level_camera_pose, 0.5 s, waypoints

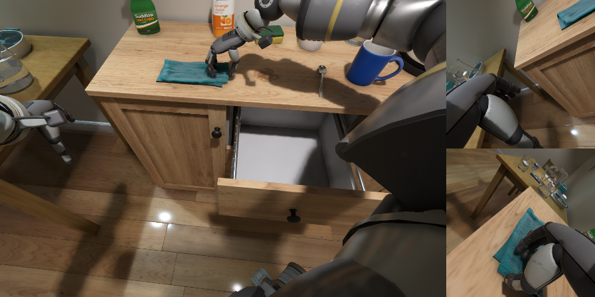R -2 355 492, -4 100 0, -100 -4 7, 33, tips 13 16 104, 18 63 105, 3 62 105, -11 61 102, -24 62 92. L -301 314 234, -2 100 4, 37 4 -93, 81, tips 13 10 103, 18 -89 104, 3 -89 105, -11 -90 102, -24 -88 86. Camera 1184, 0 83 55, 100 0 0
R500589373496600500400496507033t500500500i500500500m500500500r500500500l500500500 L425579309498600504537504407081t500500500i500500500m500500500r500500500l500500500

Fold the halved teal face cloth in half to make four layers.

R493579374496600500400496507033m500501500r499501500l501503500 L425579308
